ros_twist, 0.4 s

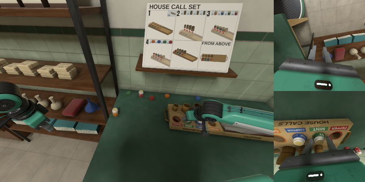R 466 -373 879, 43 -4 -90, 10 99 1, 47. L 439 339 1000, 13 -1 -99, 59 81 7, 24. Base. Head -8 40. Camera 138 -12 1415, 76 -11 -64, -14 -99 0

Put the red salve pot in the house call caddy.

right_twist: {linear: {x: -0.034, y: 0.003, z: 0.081}, angular: {x: 0.00, y: 0.00, z: 0.00}}
right_gripper: {position: 0.047}
left_twist: {linear: {x: 0.000, y: 0.000, z: 0.000}, angular: {x: 0.00, y: 0.00, z: 0.00}}
left_gripper: {position: 0.024}
cmd_vel: {linear: {x: 0.000, y: 0.000}, angular: {z: 0.000}}
head: {pan: 0.00, tilt: 0.00}
